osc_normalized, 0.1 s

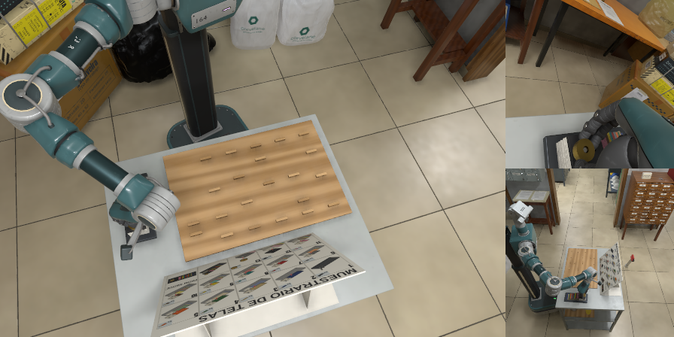R 438 -422 80, 0 -3 -100, -82 -57 1, 20, tips 15 28 124, 25 64 126, 6 63 125, -10 41 57, -21 41 52. Base. Camera 799 -317 946, -35 25 -90, 53 85 3

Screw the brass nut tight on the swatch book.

[0.001, 0.003, -0.001, -0.001, -0.005, -0.323, 0.89, 0.000, 0.000, 0.000, 0.000, 0.000, 0.000, 0.000, 0.000, 0.000, 0.000, 0.000, 0.000, 0.000, 0.000, 0.000, 0.000, 0.000, 0.000]
